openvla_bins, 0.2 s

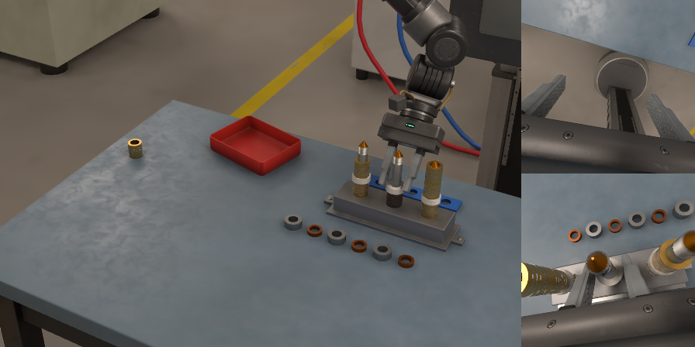R 251 17 1615, -31 95 -4, -87 -27 42, 34. L 648 -144 1533, 1 83 55, -89 -25 39, 110. Base. Camera 1851, -1 -83 -55

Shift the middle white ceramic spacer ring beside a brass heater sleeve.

128 119 122 128 128 128 66 128 128 128 128 128 128 255 128 128 128
